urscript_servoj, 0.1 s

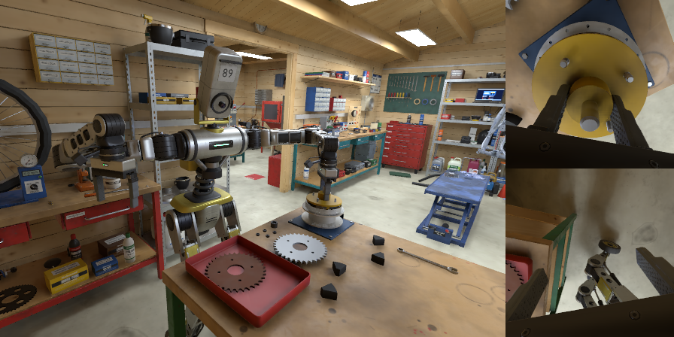R joints 106 105 -78 124 -78 114 80, 243 -442 212, 1 0 -100, -86 -50 0, 110. L joints 97 58 -94 102 -86 91 94, 445 278 128, 0 0 -100, -77 64 0, 49. Torso joints 416. Base. Camera 1017 -610 500, -73 63 -26, 65 76 3
servoj([1.8423, 1.8388, -1.3655, 2.1580, -1.3668, 1.9934, 1.3968]) # right
rq_move(1) # right
servoj([1.6910, 1.0130, -1.6398, 1.7818, -1.4998, 1.5865, 1.6394]) # left
rq_move(140) # left
set_torso([0.416])
set_base([0.000, 0.000, 0.0000])

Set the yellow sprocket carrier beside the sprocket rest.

servoj([1.6926, 1.0126, -1.6387, 1.7813, -1.4984, 1.5893, 1.6394]) # left
rq_move(163) # left
set_base([0.000, 0.000, -0.0003])
